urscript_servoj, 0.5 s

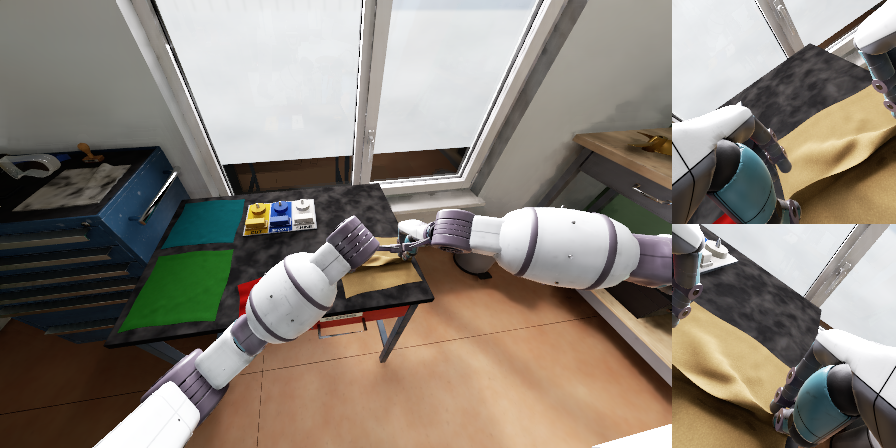R joints 79 72 -79 125 33 -60 69, 608 -310 843, 0 0 -100, 100 -2 0, 0, tips 20 47 152, 31 60 154, 6 60 153. L joints 56 10 -55 115 2 -103 54, 601 -122 857, -1 0 -100, -100 3 1, 36, tips 21 -30 153, 30 -86 155, 6 -86 155. Torso joints 465. Base. Head -10 45. Camera 204 -14 1426, 70 -12 -71, -17 -99 0
servoj([1.3863, 1.2627, -1.3763, 2.1881, 0.5789, -1.0503, 1.1978]) # right
rq_move(255) # right
set_thumb([0.020, 0.047, 0.152]) # right
set_index([0.031, 0.060, 0.154]) # right
set_middle([0.006, 0.060, 0.153]) # right
servoj([0.9835, 0.1679, -0.9553, 2.0052, 0.0376, -1.8027, 0.9466]) # left
rq_move(178) # left
set_thumb([0.021, -0.030, 0.153]) # left
set_index([0.030, -0.086, 0.155]) # left
set_middle([0.006, -0.086, 0.155]) # left
set_torso([0.465])
set_base([0.000, 0.000, 0.0000])
set_head([-0.1730, 0.7868])

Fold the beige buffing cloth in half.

servoj([1.3635, 1.2527, -1.3810, 2.1702, 0.5500, -1.0337, 1.2087]) # right
set_thumb([0.024, 0.072, 0.143]) # right
set_index([0.028, 0.042, 0.146]) # right
set_middle([0.006, 0.053, 0.150]) # right
servoj([0.9674, 0.1743, -0.9615, 1.9918, 0.0270, -1.7750, 0.9501]) # left
rq_move(177) # left
set_head([-0.1709, 0.7855])
